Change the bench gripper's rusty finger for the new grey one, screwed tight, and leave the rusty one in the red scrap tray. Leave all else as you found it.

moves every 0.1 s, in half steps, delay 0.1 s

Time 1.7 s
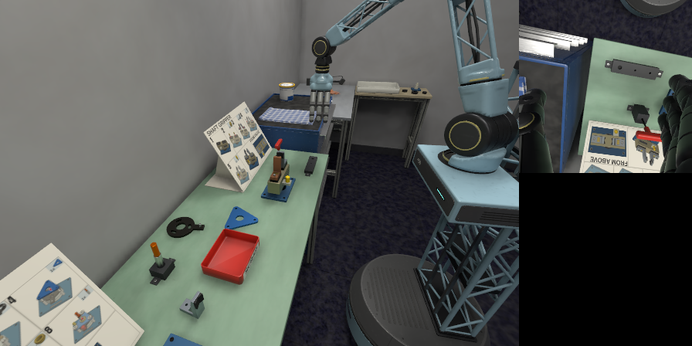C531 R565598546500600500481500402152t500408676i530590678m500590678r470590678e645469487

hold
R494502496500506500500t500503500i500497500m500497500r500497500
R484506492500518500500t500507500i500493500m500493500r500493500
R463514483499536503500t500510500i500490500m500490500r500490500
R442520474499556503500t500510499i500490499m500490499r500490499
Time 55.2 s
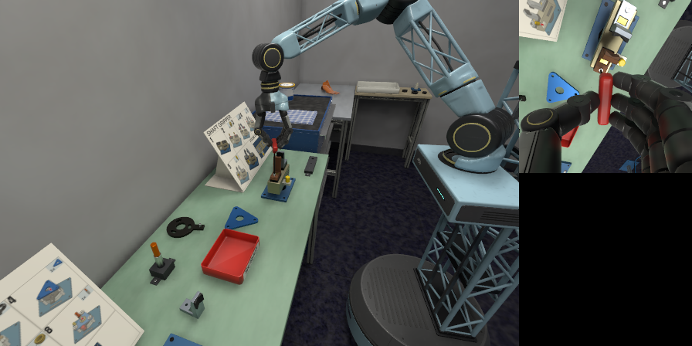C531 R510595463507600494600493505012t500481675i530517677m500516677r470516677e610491501

R502486499500532500500
R500492500500546500500
R500498500500568500500
R502500499500586500500
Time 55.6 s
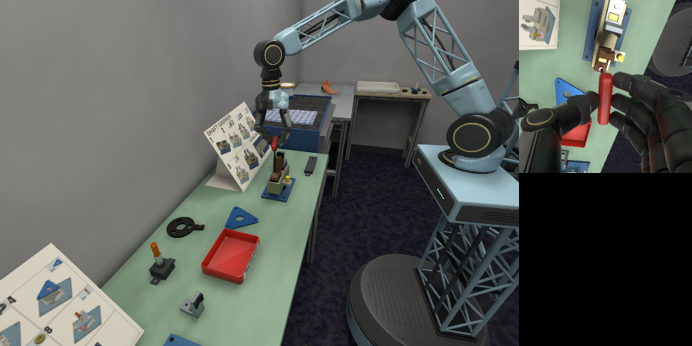C531 R510594463505600492597493478012t500481675i530517677m500516677r470516678e613486497

R502498499500594500500
R500498500500596500500
R500498500500596500500
R502498499500596500500
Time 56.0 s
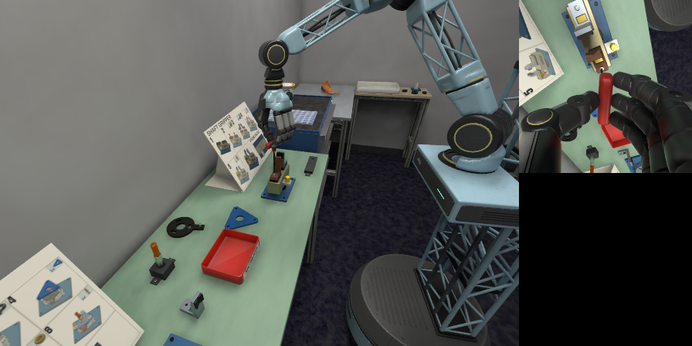C531 R510594462500600491568493427012t500481675i530517677m500516677r470516678e615481490

R502498499498596501500
R502498499498594501500
R502498499500590500500
R499498498500588500500
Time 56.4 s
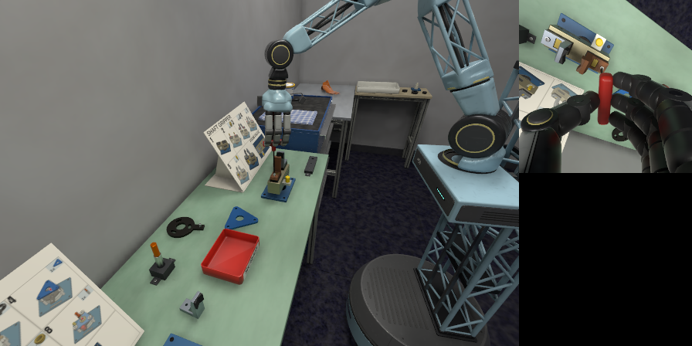C531 R510594462494600492506492400012t500481675i530517677m500516677r470516678e618475479

R499500498500576500500
R500500500500560500500
R499498498500536500500
R499498498500516500500
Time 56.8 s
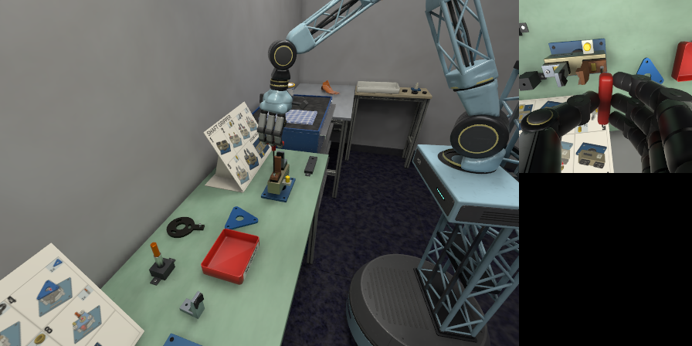C531 R510594462491600496453492412012t500481675i530517677m500516677r470516678e619472471

hold
hold
R502502499
R503506497
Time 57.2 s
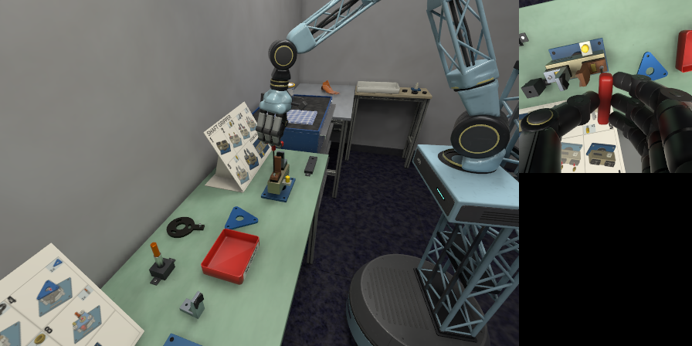C531 R510594462491600497447492416012t500481675i530517677m500516677r470516678e619471469

R504506498
R502506499
R500508500
R500510500
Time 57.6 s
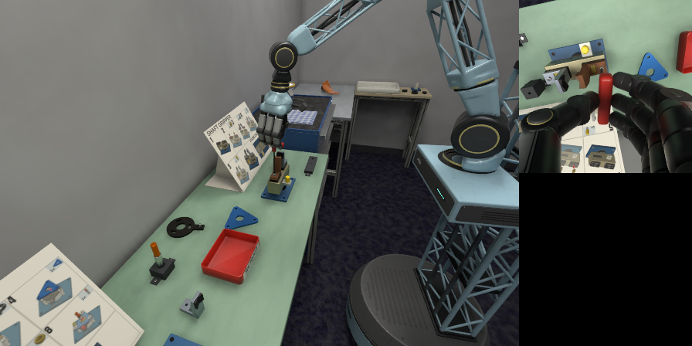C531 R510595462491600497447492416012t500481675i530517677m500516677r470516678e619471470

hold
hold
R500504500500478500500e500506517
R500504500500454500500
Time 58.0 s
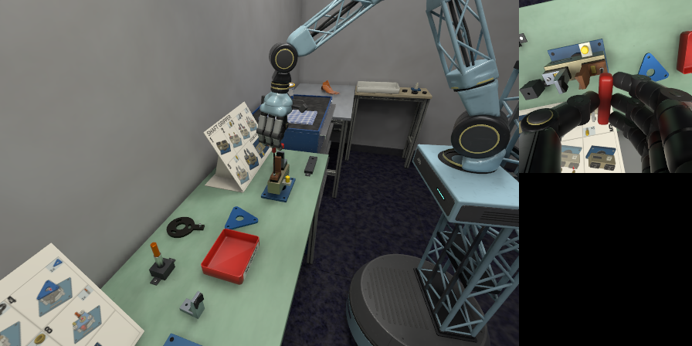C531 R510595462491600497448492415012t500481675i530517677m500516677r470516677e619471470

R500504504500432500500
R500504504502418499500
R499504503502410499500
R499504503499408498500
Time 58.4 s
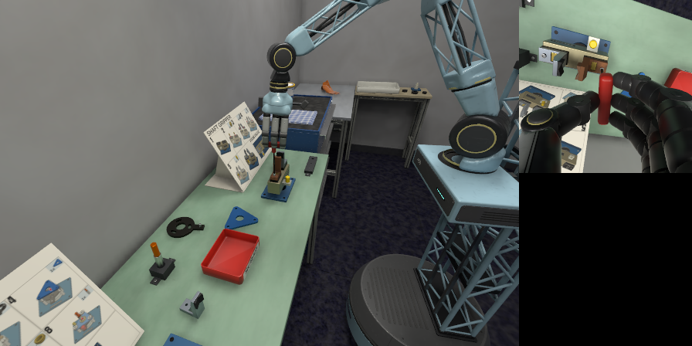C531 R510595462494600493504493400012t500481675i530517677m500516677r470516677e618475479

R499504503499406498500
R499504503500404500500e485534558
R500504500500406500500
R501504502502422499500
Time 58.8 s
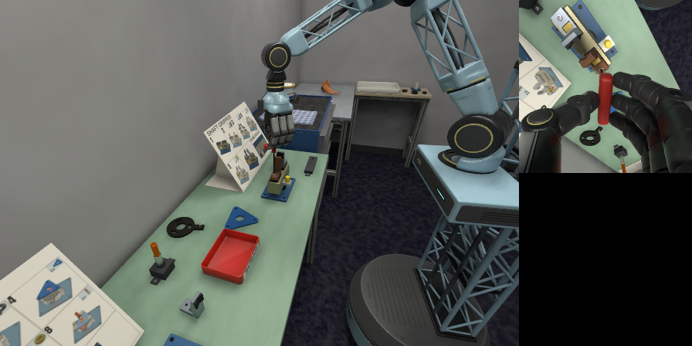C531 R510595462500600491565493424012t500481675i530517677m500516677r470516677e615481490

R498504501501442497500
R499504498499468498500
hold
R501504502500498500500
